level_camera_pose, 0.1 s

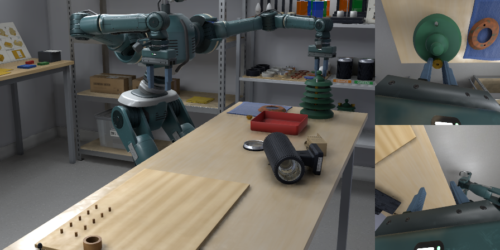R -94 322 1657, 0 100 0, -81 0 59, 61. L 580 381 2212, 0 100 -2, -78 1 62, 24. Base. Camera 1311, 0 27 96, 100 1 0
R476581664500600500419500559061 L645595803500600498422501562024 B500500500

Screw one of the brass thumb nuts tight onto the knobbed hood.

L645596803500600498462501593000
